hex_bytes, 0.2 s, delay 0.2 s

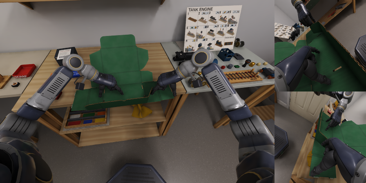R 133 453 365, 0 100 -1, -99 0 10, 71, tips 15 -13 123, 16 103 124, 6 43 75, -10 40 66, -21 39 60. L -141 481 385, 2 100 0, -99 2 -15, 72, tips 18 13 121, 20 -105 124, 7 -44 74, -10 -40 66, -21 -39 59. Base. Camera 1313, 0 77 64, 100 0 0

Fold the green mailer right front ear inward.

89F91D8238008008003EB80080080080080080080080080080080080080080080080080080080080080067C80E8038017E47F5800800800800800800800800800800800800800
